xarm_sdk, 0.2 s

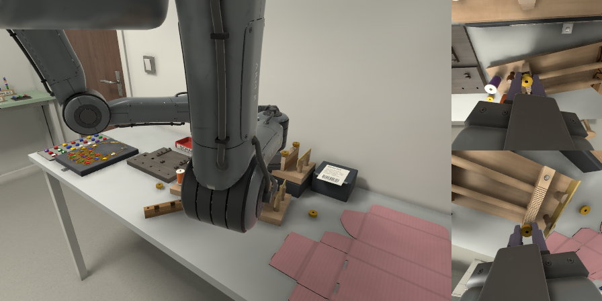R 394 -112 95, 0 0 -100, 65 -76 0, 23. L 451 94 94, 0 0 -100, -23 -97 0, 23. Base. Camera -168 -400 503, 73 53 -42, 59 -81 1
right.set_servo_cartesian([393.5, -111.5, 94.5, -179.9, 0.0, 40.4])
right.set_gripper_position(208)
left.set_servo_cartesian([451.3, 93.8, 94.4, 180.0, 0.0, -13.0])
left.set_gripper_position(208)
base.move(0.0, 0.0, 0.0)

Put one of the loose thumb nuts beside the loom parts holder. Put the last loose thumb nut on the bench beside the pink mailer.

right.set_servo_cartesian([394.3, -112.7, 94.5, -179.9, 0.0, 68.2])
right.set_gripper_position(0)
left.set_servo_cartesian([451.4, 93.8, 94.2, 180.0, 0.0, 13.9])
left.set_gripper_position(0)
base.move(-0.1, -0.2, 0.0)
